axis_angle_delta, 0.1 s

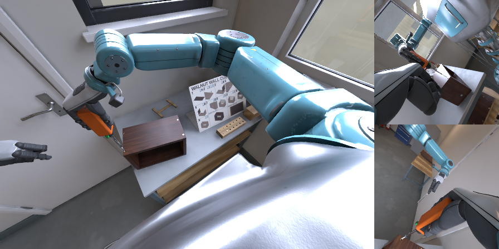R 441 59 1173, 6 12 -99, 37 92 14, 38, tips 12 12 128, 23 65 129, 3 64 135. L 481 246 1088, 9 -36 -93, 32 89 -32, 0, tips 21 -44 81, 17 -48 124, 6 -43 74. Base. Head -34 52. Camera 98 -41 1467, 51 -34 -79, -55 -83 0

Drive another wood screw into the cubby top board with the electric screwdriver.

right position: 0.1 -0.1 -0.5; rotation: 0.31 -0.94 -0.16 0.2; gripper: 2.3; thumb: 0.0 1.6 0.0; index: -0.1 -0.9 -0.1; middle: 0.1 -1.3 -0.4
left position: 0.0 0.0 0.0; thumb: 0.1 -0.1 0.0; index: 0.0 0.0 0.0; middle: 0.0 0.0 0.0
base: 0.0 0.0 0.0
